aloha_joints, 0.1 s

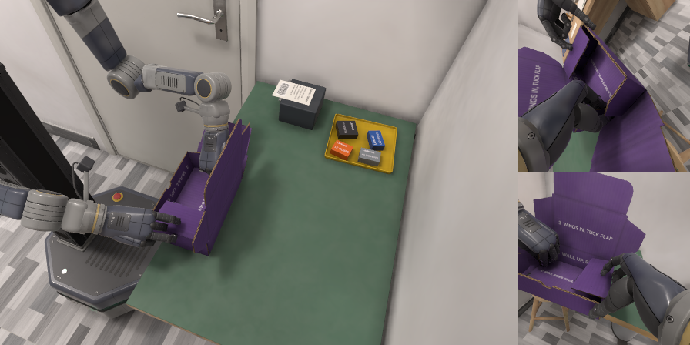R joints -9 -10 10 110 33 -46 -7, 465 -108 891, 28 45 -85, 94 2 33, 50, tips 12 -7 124, 21 76 124, 6 40 64, -14 76 122, -21 37 55. L joints 7 24 -15 81 35 -83 -85, 515 89 840, 30 9 -95, -3 100 9, 0, tips 16 -38 124, 21 -50 126, 4 -49 125, -12 -45 120, -27 -48 108. Torso joints 621. Base. Camera 778 -391 1605, -19 56 -81, 94 35 2
[0.126, 0.413, -0.270, 1.416, 0.619, -1.441, -1.482, 0.00, 0.016, -0.038, 0.124, 0.021, -0.050, 0.126, 0.004, -0.049, 0.125, -0.012, -0.045, 0.120, -0.027, -0.048, 0.108, -0.159, -0.168, 0.168, 1.916, 0.579, -0.800, -0.126, 0.52, 0.012, -0.007, 0.124, 0.021, 0.076, 0.124, 0.006, 0.040, 0.064, -0.014, 0.076, 0.122, -0.021, 0.037, 0.055, 0.621, 0.000, 0.000, 0.000]

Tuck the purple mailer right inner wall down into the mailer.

[0.124, 0.414, -0.272, 1.394, 0.619, -1.437, -1.489, 0.00, 0.016, -0.068, 0.109, 0.019, -0.030, 0.116, 0.004, -0.047, 0.124, -0.011, -0.041, 0.118, -0.028, -0.048, 0.109, -0.184, -0.110, 0.100, 1.928, 0.276, -0.902, 0.074, 0.48, 0.014, -0.005, 0.124, 0.019, 0.070, 0.125, 0.006, 0.040, 0.064, -0.013, 0.074, 0.122, -0.020, 0.037, 0.055, 0.621, 0.000, 0.000, 0.000]
